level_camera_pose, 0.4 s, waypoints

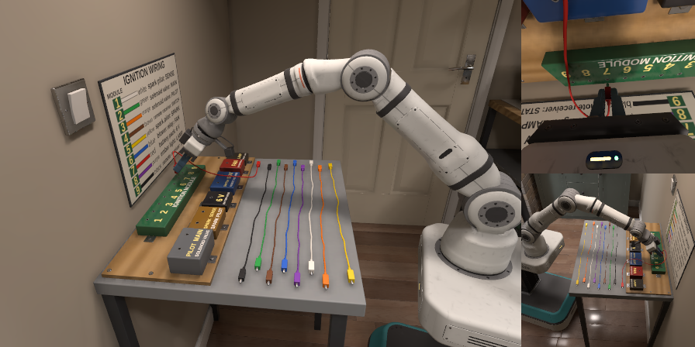R -256 421 881, -64 76 8, -13 0 -99, 11. Base. Camera 1350, -2 46 89, 100 4 0
R436605470436576508487500401011 B500500500

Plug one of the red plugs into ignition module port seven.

R436608470436576508487500401000
